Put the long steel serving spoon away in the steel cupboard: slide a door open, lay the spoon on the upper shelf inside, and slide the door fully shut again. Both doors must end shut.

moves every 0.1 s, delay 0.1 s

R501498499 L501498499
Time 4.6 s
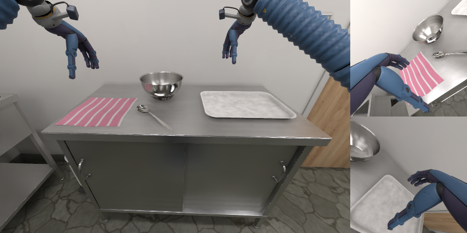C531 R561534424500600500504500600117t515473639i523611642m506611642r489611637e636542325 L422535381500600500496500400116t515527639i523389642m506389642r490388637e332544298

L506500497501501500500t500497501i500504500m500504500r500504500
L514502495502503500500t500494502i500507500m500507500r500507500
R501499498 L525506491504506500500t500491502i500510500m500510500r500510500
L536509488506508500500t500490501i500510500m500510500r500510500
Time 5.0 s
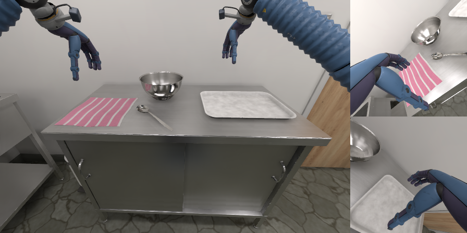C531 R561534424500600500504500600117t515473639i523611642m506611642r489611637e636542325 L425536380500600502493502400112t515522640i523395642m506395642r490394637e333544298

L545512485508510500500t500492503i500510500m500510500r500510500
L550514484509512500500t500491501i500510500m500510500r500510500e509507513
L551516484509513500500t500489500i500510500m500511500r500510500e511505514
R501498499 L551516484509512500500t500493498i500511500m500511500r500511500
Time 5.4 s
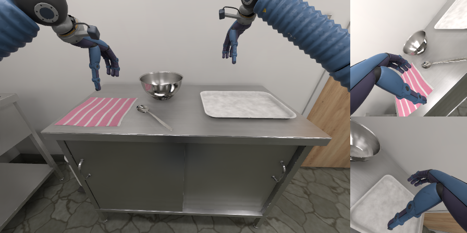C531 R561534424500600500504500600117t515473639i523611642m506611642r489611637e636542325 L444542375501599514477513404085t515509643i523409642m506408642r490408637e335547302

L551515483508512500500t499497499i500511500m500511500r500511500
L551515483508512500500t499496500i500511500m500510500r500511500
L551516483509513500500t500493498i500505500m500505500r500505500e519508521
L551516484509513500500t501492499i500505500m500505500r500505500
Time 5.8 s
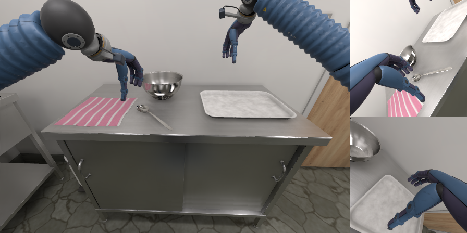C531 R561533424500600500504500600117t515473639i523611642m506611642r489611637e636542325 L466549369504597526461525412066t514504643i523423642m506422642r490422637e341549310

L551516484508513500500t500494501
L551517485508512501500t500495501i500502500r500502500
L551517486508513502500t500495501e529510527
L551518486507513503500t500495500e531508527
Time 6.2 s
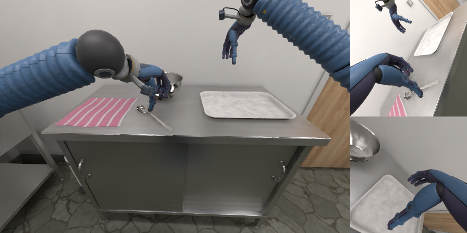C531 R561534424500600500504500600117t515473639i523611642m506611642r489611637e636542325 L491558363508592538443535426053t515495644i523426642m506426642r490425637e354553323

L550518486507513504500t500498500i500502500m500501500e534509527
L550517487507513505500t500492501i500505499m500503499e536509527
L550518488507513506500t500499500i500499500m500499500e539510527
L550520489507513507500t500501500i500498500m500499500e542509526
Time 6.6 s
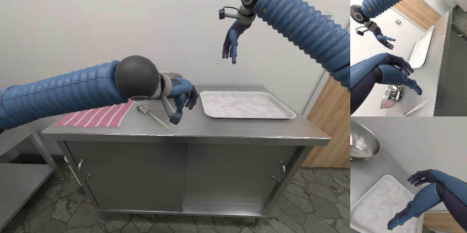C531 R561534424500600500504500600117t515473639i523611642m506611642r489611637e636542325 L512566358509589545427537442045t515488644i523429642m506428642r490425637e371556335

L551520490507514508500e543506524
L550519490507514508500e545502521
L550520490507513509500e547500520
L550521491506513510500e549500519
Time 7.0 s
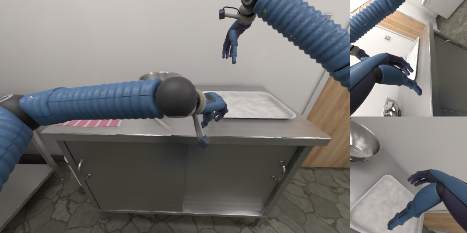C531 R561534424500600500504500600117t515473639i523611642m506611642r489611637e636542325 L531574355508585551414532459050t515491644i523426642m506426642r490425637e385556343

L550521491506513511500e550498517
L549522492506513512500e549497515
L549521492506514512500e550496512
L548521492506514512500e551495509
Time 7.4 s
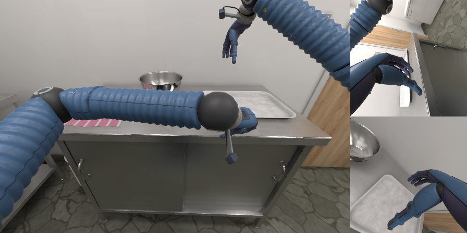C531 R561534424500600500504500600117t515473639i523611642m506611642r489611637e635542325 L552584352504582558404519479050t515492644i523426642m506426642r490425637e407553350

L548520492506513512500e553494507
L549521492506513511500e553494505
L549522492506514511500e554495502
L549521492506514511500e553495500
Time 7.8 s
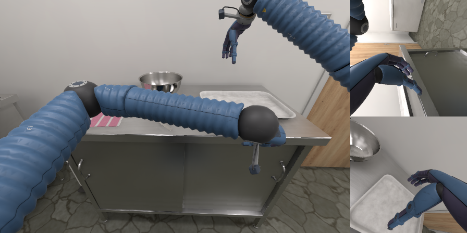C531 R560534424500600500504500600117t515473639i523611642m506611642r489611637e635542325 L574593350501577564400502500050t515492644i523426642m506426642r490425637e430549353

L548520492507513511500e556495497
L548523492506512511500e555504496
L547525494506511510500e551530496
L545528495506510508500e548552494
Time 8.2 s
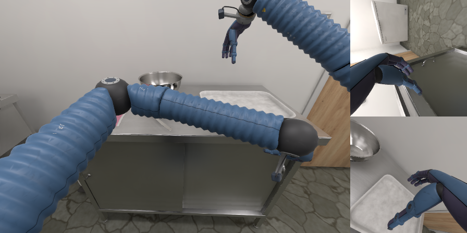C531 R560533424500600500504500600117t515473639i523611642m506611642r489611637e634542325 L597605347501570572404482519050t515492644i523426642m506426642r490425637e458551352

L542532497507508506500e543552492
L540533498507506503500e539552489
L537538499507504501500e534563486
L533541502507501498500e529569482
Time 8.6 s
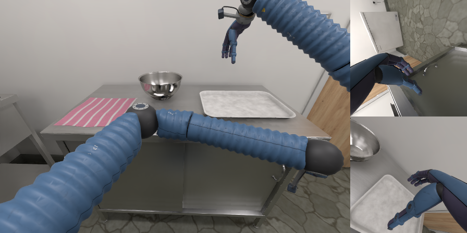C531 R560534424500600500504500600117t515473639i523611642m506611642r489611637e634542325 L613618347503564577407474526050t515492644i523426642m506426642r490425637e472567349

L528544505507498495500e521572479
L524545507507496492500e516562479
L520547508506494490500
L517548510506493488500
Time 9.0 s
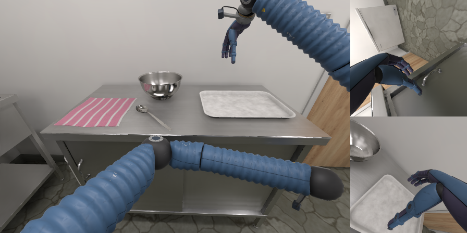C531 R560534424500600500504500600117t515473639i523611642m506611642r489611637e634542325 L625637350504556583404478520050t515492644i523426642m506426642r490425637e482594341

L514549509506492487500e507556473
L512545509506492486500e505568465
L509536507504493489500e503566462
L504525505503495492500e502548470
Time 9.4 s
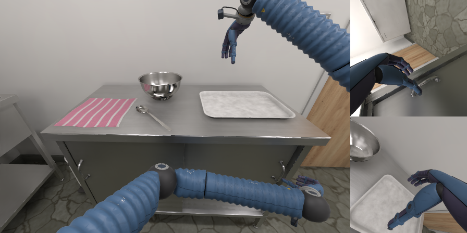C531 R560534424500600500504500600117t515473639i523611642m506611642r489611637e634542325 L632657354504549587400494507050t515492644i523426642m506426642r490425637e485617330

L502512504e502523483
Le501508493
L499499500501500499500
hold
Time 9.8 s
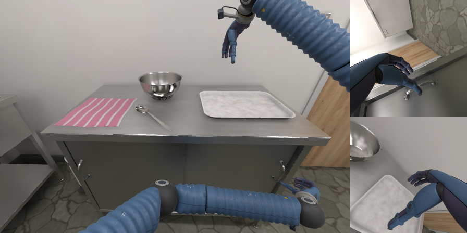C531 R560534424500600500504500600117t515473639i523611642m506611642r489611637e634542326 L633662356503547588400499504050t515492644i523426642m506426642r490425637e486630322

hold
L499500507t500497500i500503500m500503500r500504500
L498503516t500493500i500506500m500507500r500507500
L498505525t500490500i500509500m500509500r500510500e500495503
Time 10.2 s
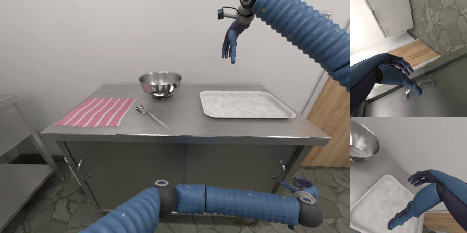C531 R560534424500600500504500600117t515473639i523611642m506611642r489611637e634542326 L633663358503547588400500504046t515490644i523428642m506428642r490428637e486630322

L498506528t500490500i500510500m500510500r500510500e501494504
L499504524t500496501i500502500m500501500r500505500e502495503
L499503517t500482500i499509497m500505498r500504500
L499500509t500497500i500502500m500502500
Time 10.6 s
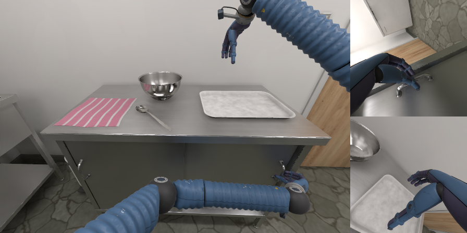C531 R560534424500600500504500600117t515473639i523611642m506611642r489611637e634542325 L633665369503547588400500504026t515478645i523437642m506437642r490438637e485628324

L497498503t500495500i500502500m500501500r500503500
L491498501t501481499i499506498m500503499
L482498501t501471497i498512495m500506497
L468499501t501481498i499507497m500504498
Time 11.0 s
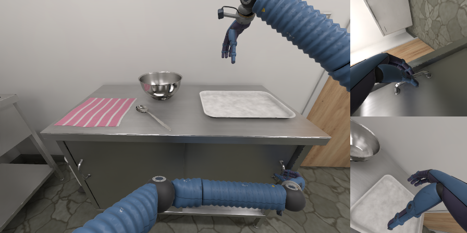C531 R560534424500600500504500600117t515473639i523611642m506611642r489611637e634542326 L630666370504547588400500504009t516465645i522441641m506441640r490441637e484628325

L456499501t499518500i501502501m500498502r500499500e460506511
L446499501t498529500i501506500m500497503e450505513
L442499501t498523500i501507500e447505512
L441500501t500504500i500512498e446505509
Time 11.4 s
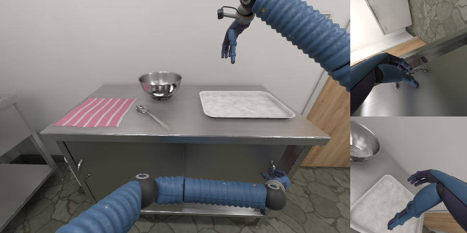C531 R559534424500600500504500600117t515473639i523611642m506611642r489611637e634542326 L610665371504547588400501504028t515478644i524430645m506440642r490440638e462631330

L441500501t500499500i499516496e445503507
L441500501t500497500i498516495e445501505
L441500501i498516495e445500503
L441500501i498516495e445499501
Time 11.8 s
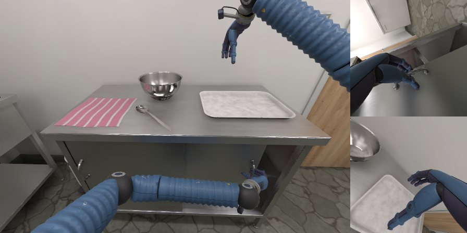C531 R560534424500600500504500600117t515473639i523611642m506611642r489611637e634542325 L589665372504547588400501504024t515477644i524435644m506440642r490440638e444632332

L441499501i498516495e445497499
L441499500i498515494e444496497
L441499500i498515494e444494495
L441499500e444493492
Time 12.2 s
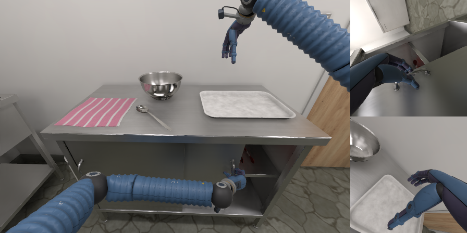C531 R560534424500600500504500600117t515473639i523611642m506611642r489611637e635542325 L563665373504547588400500504021t515477644i523440643m506440642r490440638e415630331

L441499500e445492490
L441499500e445490488
L442499500e446489486
L446498500e450489485
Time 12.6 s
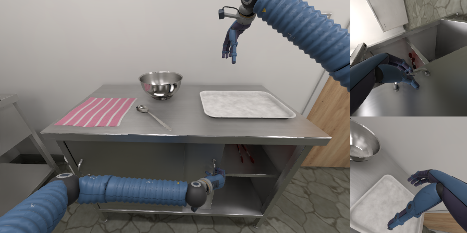C531 R560534424500600500504500600117t515473639i523611642m506611642r489611637e635542325 L542666374504547588400500504021t515477644i523441642m506440642r490440638e398627328

L453499499e457489485
L465499498e469491489
L477498498
L488499498i499509496
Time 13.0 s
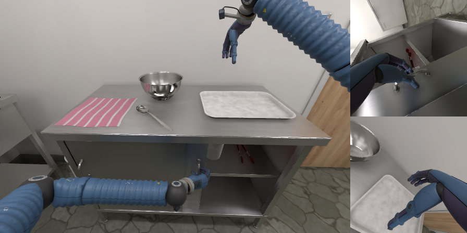C531 R561534424500600500504500600117t515473639i523611642m506611642r489611637e636542325 L526666375504547588400500504020t515477644i523443642m506440642r490440638e381623322

hold
Li499508496
Li499507496
Lt500502500i499505497m500499500r500498500
L500498496t500505500i499501497m500496500r500495500
L502498493t500508500i499496498m500492500r500492500
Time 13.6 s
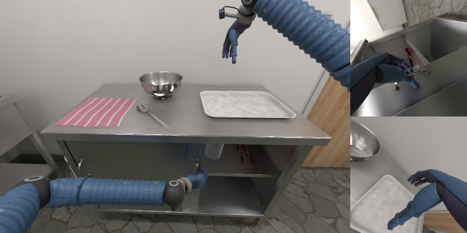C531 R561534424500600500504500600117t515473639i523611642m506611642r489611637e636542325 L524666375503547588400500504023t515479644i523442641m506439642r490438638e378623321

L503496487t500510500i500491499m500490500r500490500
L502492480t500508500i500490500r500492500
L500484473498501499500i500491502m500496500
L498475468496502498500i501495502e493491501
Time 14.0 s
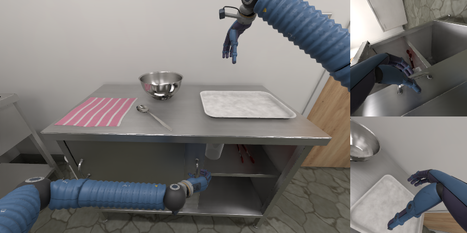C531 R561534424500600500504500600117t515473639i523611642m506611642r489611637e636542325 L525664369504547588400500504043t514488644i522432640m506429642r490428638e379624321

L493462471492503497500e486476505
L489453478488505496500e479463508
L486448482486506495500e475456507
L485447483486505494500e473453506
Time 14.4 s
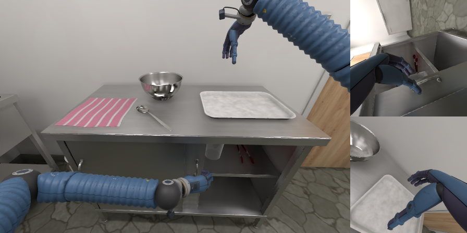C531 R561534424500600500504500600117t515473639i523611642m506611642r489611637e636542325 L522646357513560579401507511046t514489644i523428642m506428642r490427638e370610323

L484446486486504494500
L482447489487503495500
L480447493488500497500
L478447496488498498500
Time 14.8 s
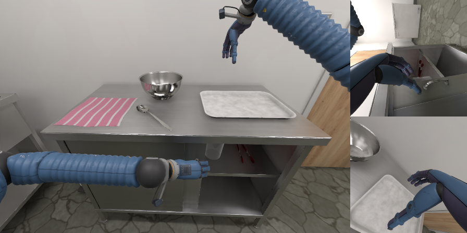C531 R561533424500600500504500600117t515473639i523611642m506611642r489611637e636542325 L515624351520572566402516512046t515489644i523428642m506428642r490427638e360590323

L476448500489495498500e479452494
L474450503490493499500
L472452507491491501500
L471455510492489502500
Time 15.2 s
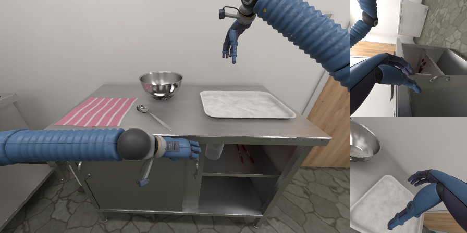C531 R561534424500600500504500600117t515473639i523611642m506611642r489611637e636542325 L505606351516580557402518502046t515489644i523428642m506428642r490427638e353575321

L469458516492488501500
L469462522490487501500
L468466529489486501500
L469472534489486500500e492481491
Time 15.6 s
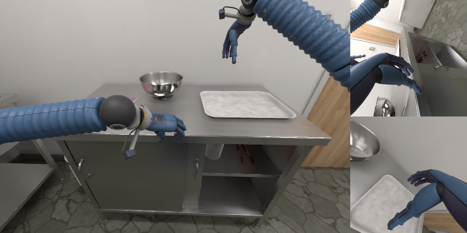C531 R561534424500600500504500600117t515473639i523611642m506611642r489611637e636542325 L492590359505588547403516482046t515489644i523428642m506428642r490427638e346561316

L470479540489486499500e494486493
L471485544488486498500
L472489546488487498500
L473492547488487498500
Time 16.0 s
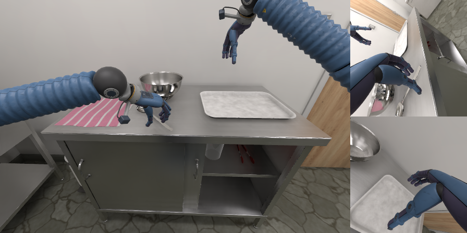C531 R561534424500600500504500600117t515473639i523611642m506611642r489611637e636542325 L478583376499595531409512460046t514489644i523428642m506428642r490427638e343555312

L473493548488487498500e506497506
L473493548489487498500
L473492547489487498500
L475494546489487498500
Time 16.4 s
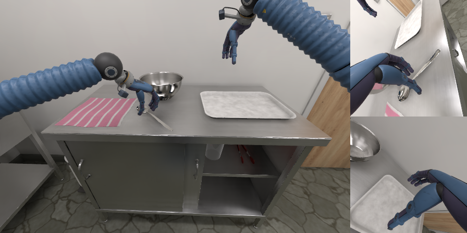C531 R561534424500600500504500600117t515473639i523611642m506611642r489611637e636542325 L467581396498599513419506442046t514489644i523428642m506428642r490427638e344554314

L480502541491489498500
L486510533493492499500e512503512
L494513520
L500511509500499500500
